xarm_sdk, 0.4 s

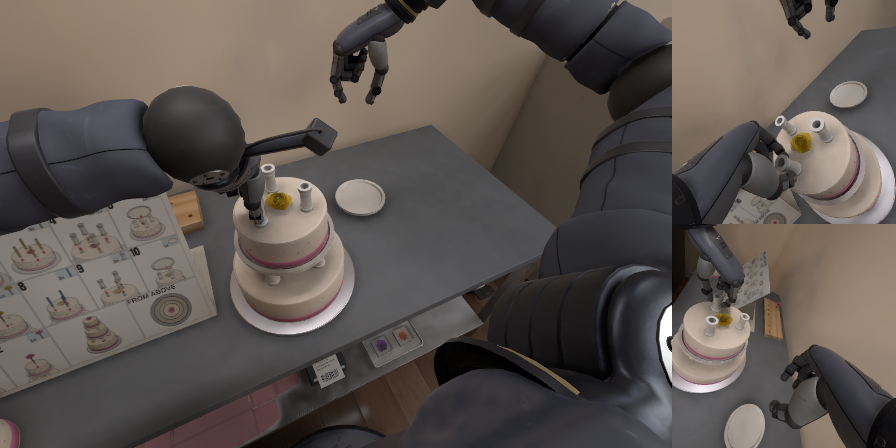R 520 -371 329, 0 0 -100, 63 77 0, 19, tips 15 23 124, 15 70 125, 6 44 74, -10 40 66, -22 39 60. L 443 -130 255, 2 0 -100, -92 39 -2, 8, tips 15 -31 124, 15 -63 125, 7 -45 63, -10 -43 56, -22 -42 51. Base. Head -35 49. Camera 114 -45 585, 54 -38 -75, -57 -82 0
right.set_servo_cartesian([519.8, -370.8, 328.5, 180.0, -0.1, 140.6])
right.set_gripper_position(167)
right.move_thumb(15.1, 23.0, 124.2)
right.move_index(14.9, 70.0, 125.5)
right.move_middle(6.3, 43.7, 74.0)
right.move_ring(-10.0, 40.1, 66.2)
right.move_little(-21.7, 38.7, 59.7)
left.set_servo_cartesian([443.0, -130.3, 255.1, -178.9, 0.3, -112.9])
left.set_gripper_position(74)
left.move_thumb(15.3, -30.8, 124.1)
left.move_index(15.2, -62.9, 125.1)
left.move_middle(6.9, -45.3, 62.6)
left.move_ring(-10.5, -43.0, 55.8)
left.move_little(-21.9, -42.0, 51.1)
base.move(0.0, 0.0, 0.0)
head.move(-34.9, 48.9)

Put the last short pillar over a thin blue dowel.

right.set_servo_cartesian([519.6, -370.8, 328.7, 180.0, -0.1, 140.6])
right.set_gripper_position(168)
right.move_thumb(14.9, 23.2, 124.2)
right.move_index(14.7, 69.8, 125.5)
right.move_middle(6.2, 43.8, 74.3)
right.move_ring(-10.1, 40.2, 65.6)
right.move_little(-21.4, 38.6, 59.8)
left.set_servo_cartesian([443.4, -129.7, 260.1, -178.9, 0.3, -112.9])
left.set_gripper_position(135)
left.move_thumb(15.2, -25.3, 124.2)
left.move_index(15.1, -68.3, 125.4)
left.move_middle(6.8, -44.9, 62.8)
left.move_ring(-10.2, -42.5, 55.9)
left.move_little(-21.3, -41.5, 51.5)
